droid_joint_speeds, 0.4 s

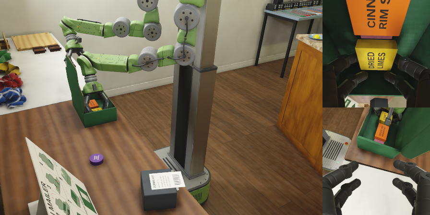R joints 29 -9 91 16 101 -152 24, 476 -260 164, 0 64 -77, 94 27 22, 59, tips 18 -38 147, 18 38 147, -18 38 146, -18 -37 147. L joints -34 0 64 27 26 -134 80, 473 55 43, -1 48 -88, -100 0 0, 53, tips 18 34 147, 18 -35 147, -18 -23 144, -18 22 145. Torso joints 724. Base. Camera 798 1304 800, -41 -76 -50, -89 46 3

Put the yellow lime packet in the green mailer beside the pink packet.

[0.00, 0.01, -0.02, 0.00, -0.02, 0.02, -0.02, 0.53, 0.000, 0.000, 0.000, 0.000, 0.000, 0.000, 0.000, 0.000, 0.000, 0.000, 0.000, 0.000, 0.00, 0.05, -0.12, 0.00, -0.07, 0.11, -0.05, 0.70, 0.000, -0.003, 0.000, 0.000, 0.002, -0.001, 0.000, 0.002, 0.001, 0.000, -0.002, 0.001, 0.005, 0.000, 0.000, 0.000]
